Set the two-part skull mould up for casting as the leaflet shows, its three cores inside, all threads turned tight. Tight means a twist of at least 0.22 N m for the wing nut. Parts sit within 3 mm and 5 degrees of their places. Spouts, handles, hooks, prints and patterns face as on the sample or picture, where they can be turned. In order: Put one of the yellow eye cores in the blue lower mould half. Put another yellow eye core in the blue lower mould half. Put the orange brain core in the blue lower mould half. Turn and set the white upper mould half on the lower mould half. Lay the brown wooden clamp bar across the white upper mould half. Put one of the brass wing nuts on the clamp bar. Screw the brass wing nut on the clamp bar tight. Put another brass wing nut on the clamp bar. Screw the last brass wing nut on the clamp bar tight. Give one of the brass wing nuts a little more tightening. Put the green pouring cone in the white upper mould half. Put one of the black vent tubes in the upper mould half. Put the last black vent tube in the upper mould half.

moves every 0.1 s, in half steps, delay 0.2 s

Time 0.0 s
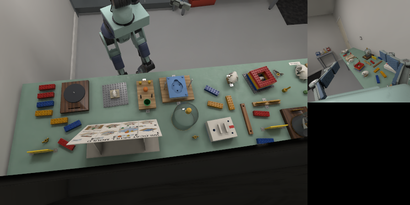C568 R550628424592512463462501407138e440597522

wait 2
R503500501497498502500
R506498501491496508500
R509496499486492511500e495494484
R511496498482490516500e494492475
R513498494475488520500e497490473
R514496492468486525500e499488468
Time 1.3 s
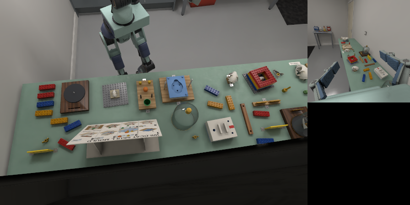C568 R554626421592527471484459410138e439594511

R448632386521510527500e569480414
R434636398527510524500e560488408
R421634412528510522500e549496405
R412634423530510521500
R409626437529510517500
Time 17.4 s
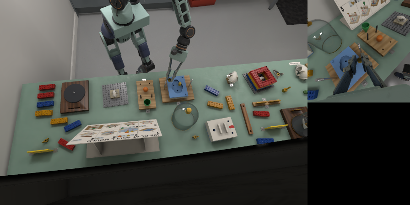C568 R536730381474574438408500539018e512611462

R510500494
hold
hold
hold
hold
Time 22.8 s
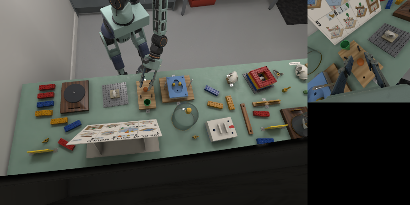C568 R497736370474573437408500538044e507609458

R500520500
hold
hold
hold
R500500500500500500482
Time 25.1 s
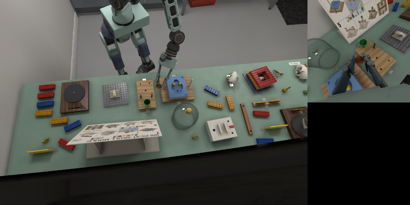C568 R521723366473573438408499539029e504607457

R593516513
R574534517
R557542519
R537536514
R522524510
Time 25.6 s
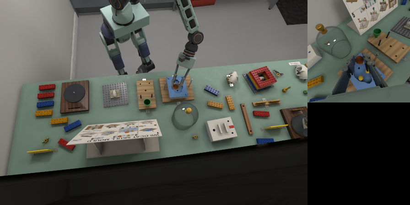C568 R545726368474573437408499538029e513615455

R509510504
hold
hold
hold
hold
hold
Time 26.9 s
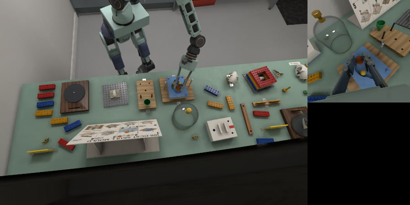C568 R549734369474573436408500538029e519622455

R500514500
R500512500
R500508500
hold
hold
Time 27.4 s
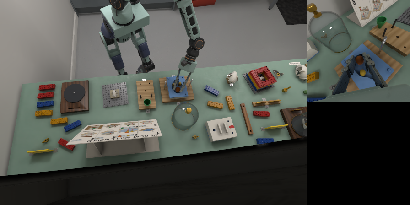C568 R549738369474573436408500538029e522624454

R500502500500500500510
hold
hold
hold
hold
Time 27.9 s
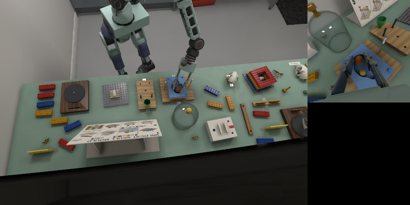C568 R549739369474572436408500538039e522625454

hold
R500488500
R500474500500500500527
R504460500500498500500
R510452501500494500500e481472514
R526450500502484499500
R543454501502476499500
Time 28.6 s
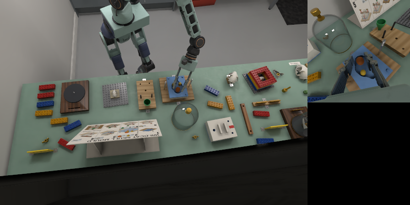C568 R549734369474572436407500537046e520622455

R561464495500470500500
R568474488500468500500
R560484479502472499500
R547490473502478499500
R530498476500484500500
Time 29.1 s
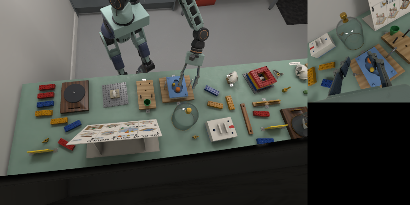C568 R561723368489573433401500516066e515617457

R517502485500490500500
R507502493
R502500496
hold
hold
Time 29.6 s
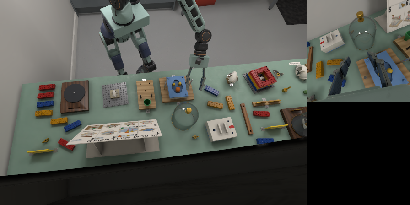C568 R569722363498574432400500503066e515618453

B503501500
B512503500
B525507500
B539510500
B548513500
B556515500
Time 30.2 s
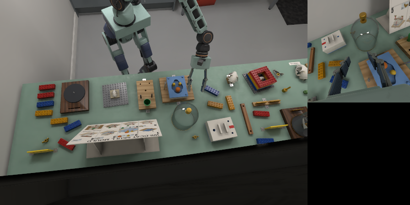C568 R572721360498574432400500503066e519618450

B559516500
B561517500
B559516500
B553515500
B543512500
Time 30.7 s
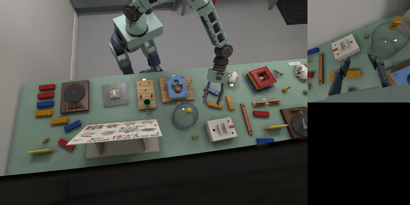C568 R595722339498574432400500503066e541618429

B532509500
B520505500
B508502500
hold
hold
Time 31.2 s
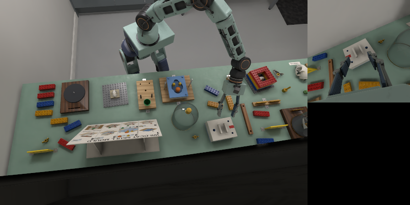C568 R612722323497574433400500504066e558618414

hold
hold
hold
R500500488500496500500
R500502474500492500500
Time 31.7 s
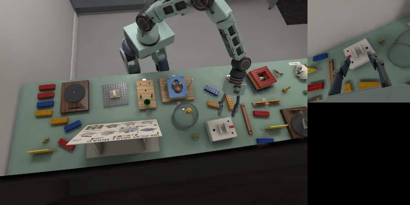C568 R612722324498574432400500503066e558618414

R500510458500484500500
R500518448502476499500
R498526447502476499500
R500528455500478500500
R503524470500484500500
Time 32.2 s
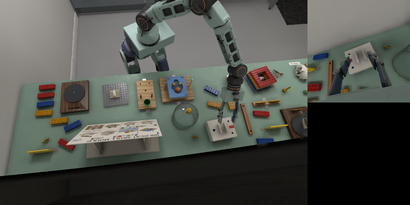C568 R611725314507574433400500490066e556619409

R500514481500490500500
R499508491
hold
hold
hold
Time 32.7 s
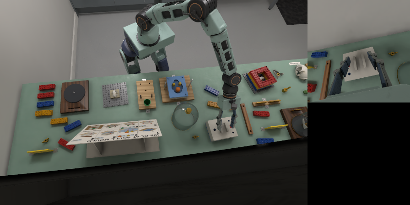C568 R611729308513574435402500480066e555622403

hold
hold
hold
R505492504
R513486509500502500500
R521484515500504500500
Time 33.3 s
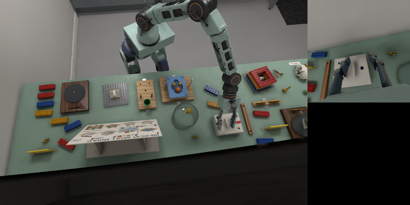C568 R611729308513574434402500480066e555622403

R526488519500504500500
R530500521500504500500
R529512520500504500500
R521518515500504500500
R513512509
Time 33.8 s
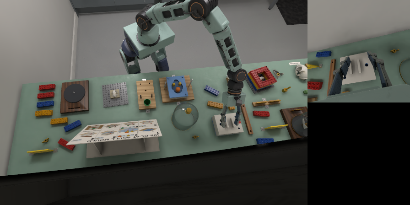C568 R617726312512574434402500483066e556622405

R505506504
hold
hold
hold
hold
hold
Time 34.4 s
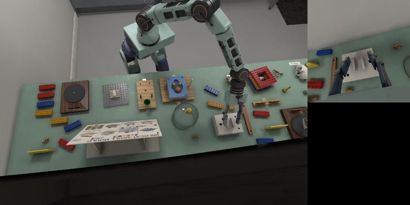C568 R620729314510574434401500484066e559625405

hold
R506506506500502500500
R514514510500504500500
R514524510
R509532506500502500500
R502530503
R501520502
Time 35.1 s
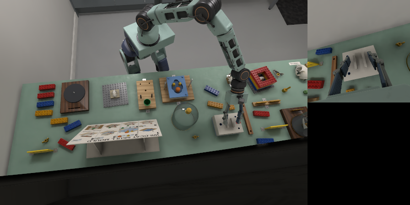C568 R622733316509574434401500486066e561627406

R500510500
hold
hold
R500500500500500500471
hold
hold
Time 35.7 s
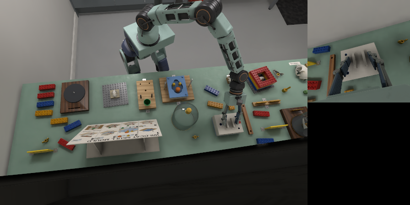C568 R623737316509574434401500486066e564630406

hold
hold
hold
hold
hold
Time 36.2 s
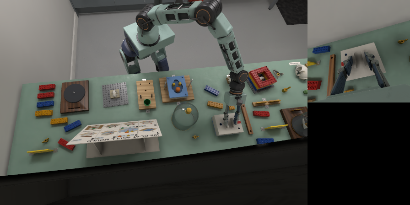C568 R623737316509574434401500486047e564630406

R500486500
R500474500
R500458500502494499500
R500452500504484500500
R500452500507476500500
R503456501510470501500
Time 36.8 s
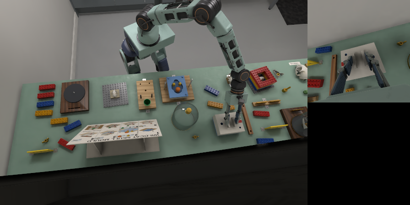C568 R623732316511576435401500483047e561628405

R504460500509468504500
R506462499509466504500
R508460497508466502500
R509458499507466503500
R506458501505466504500
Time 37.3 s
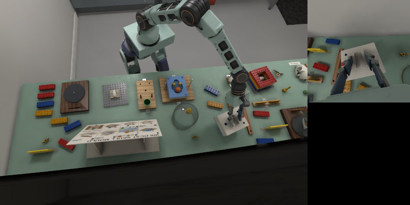C568 R624723316525582449410500456047e546620396

R503460505504464502500
R499460506503464501500
R496460509503466501500
R495460510500466500500
R495462510499466498500
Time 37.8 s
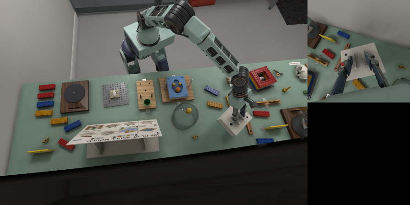C568 R624714317537586464430500429047e531620385

R495466510499470498500
R495472508499476498500
R497478507499484498500
R496486505499490498500
hold
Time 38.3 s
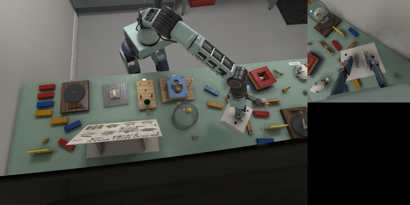C568 R623706319546585475452500413047e519622379

hold
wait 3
R497492502
hold
hold
hold
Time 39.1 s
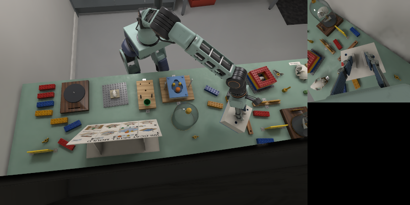C568 R623706319547585476454500411047e517622378

B499500500
B492499500
B479498500
B464496500
B452495500
R496490505 B444494500
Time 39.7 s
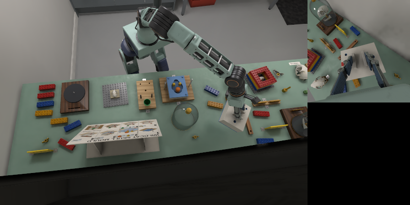C568 R621706322547585476454500411047e515622381

B440493501
B442493501
B445494500
B453495500
B466496500
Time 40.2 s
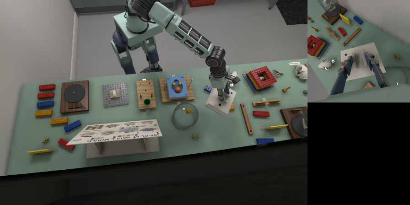C568 R603705346547585476454500411047e497622404

B481498500
hold
hold
hold
hold
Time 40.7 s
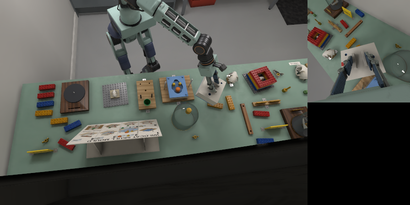C568 R592705358547585476454500411047e486622417

hold
hold
R494490506499496498500
R490486511499492498500
R485484514498484497500
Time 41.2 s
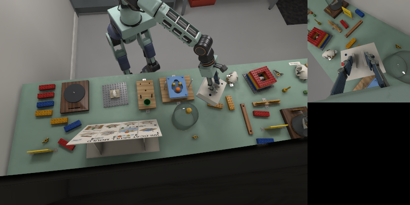C568 R593706358547585476454500411047e487622417

R485484517497476492500
R483484518496470490500e440524472
R481482519496468490500e436538465
R481482519498466489500e439542467
R481484522500466488500e446542470
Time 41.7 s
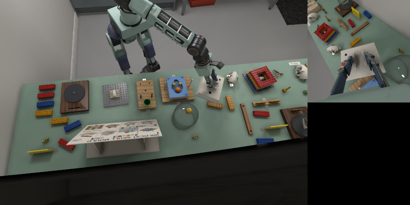C568 R590703361554582483470500404047e477624413

R481484522498468489500
R482484521499470491500
R486486518499474491500
R487490513500478493500
R487492513501486494500
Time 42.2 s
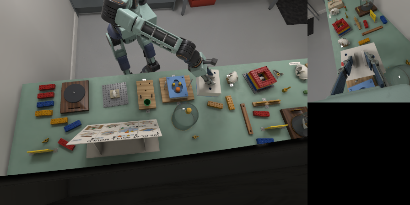C568 R585700367564577500501499400047e463635406

R490492511501492497500e483522492
R494492509e490514495
R498494504e496504498
R498494501501500497500e496500500
hold
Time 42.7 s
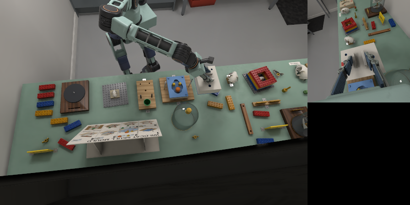C568 R583699370566575508513499401047e458642403

hold
hold
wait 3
R499494498
hold
R500496500
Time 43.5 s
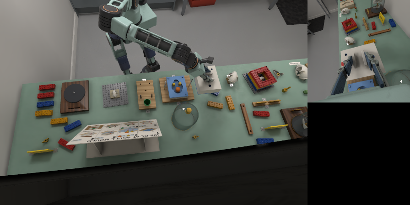C568 R583699370566574508513499401047e458642403

hold
hold
R482494502499500503500
R462494500499500506500
R435494498498500515500
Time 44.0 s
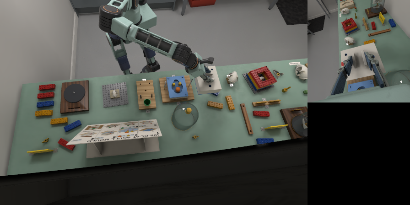C568 R583699369566574508513499401047e458642403

R414496498496500524500
R400498502496500524500
R398504507498500515500
R410518511500500504500
R428534517503498493500
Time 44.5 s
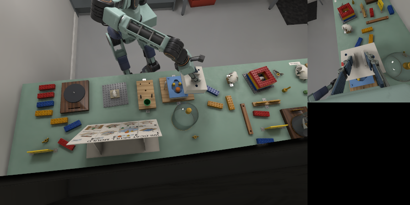C568 R563700369553584506513499401047e451635408

R448556518504498483500
R462568519504500476500e426560502
R477564517504500481500
R486550511503500489500
R494540506
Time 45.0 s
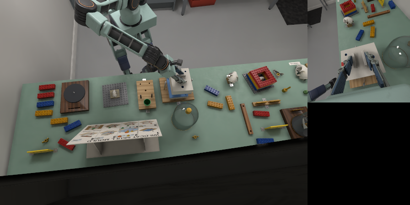C568 R548714374563577508513499401047e430642412

R497530502502500499500
R498520501
R497516499
R498512501
R498510501
